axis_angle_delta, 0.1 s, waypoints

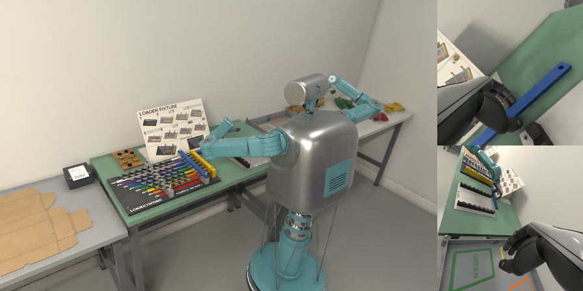R 399 -419 227, 1 0 -100, 71 71 1, 19, tips 15 30 125, 24 63 125, 7 64 126. L 599 137 10, 0 0 -100, -100 1 0, 33, tips 15 -23 124, 24 -71 126, 6 -70 125. Base. Camera -728 1110 970, 69 -52 -50, -57 -82 5

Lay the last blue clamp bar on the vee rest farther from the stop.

right position: 0.0 0.1 0.0; gripper: 1.9; thumb: 0.0 -0.1 0.0; index: 0.0 0.0 0.0
left position: 0.0 0.0 0.1; rotation: 0.00 -0.24 -0.97 0.8; gripper: 3.3; thumb: 0.0 -0.1 0.0; index: 0.0 0.1 0.0; middle: 0.0 0.1 0.0
base: 0.0 0.0 0.0
